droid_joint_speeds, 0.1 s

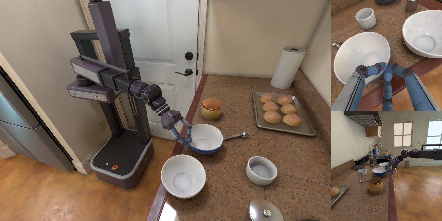R joints -69 94 92 0 -42 133, 337 755 983, 27 69 -67, 53 -69 -50, 2, tips 0 -10 146, 1 4 144, -10 9 143. Torso joints 669. Camera 754 858 1477, -73 -32 -61, -35 93 -8

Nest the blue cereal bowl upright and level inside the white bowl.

[0.00, -0.001, -0.001, 0.00, 0.03, 0.00, 0.90, 0.000, 0.000, 0.000, 0.000, 0.000, 0.000, 0.000, 0.000, 0.000, 0.010]
